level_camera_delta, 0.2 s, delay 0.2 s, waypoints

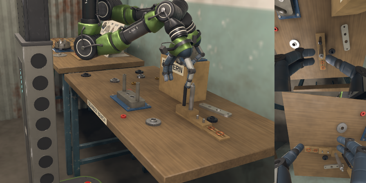R 154 307 1038, 0 100 0, -60 0 80, 80, tips 0 -49 146, 12 48 146, -12 48 146. L 224 307 1260, -1 100 0, 96 1 28, 22, tips 0 20 130, 12 -19 131, -12 -19 131. Base. Camera 529, 1 32 95, 100 -3 0

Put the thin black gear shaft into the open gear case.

R500515500501500500499t500500500i500500499m500500499 L500515500501498500499t500500500i500499500m500499500 B500500500
